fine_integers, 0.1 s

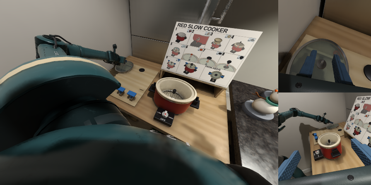R 522 -168 341, -17 97 -18, 99 17 0, 110. L 449 715 83, 70 43 -57, 52 -85 0, 35. Base. Head 50 49. Camera 80 60 504, 42 51 -75, 77 -64 0
52153,-16763,34098,-11984,-14248,-10013,11000,44888,71479,8282,-24870,-6987,-13018,3485,0,0,0,8757,8480

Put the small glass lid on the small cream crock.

52085,-16783,34114,-11978,-14249,-10019,11000,45081,71691,6710,-24860,-6988,-13022,3485,-5,-9,-2,8753,8480
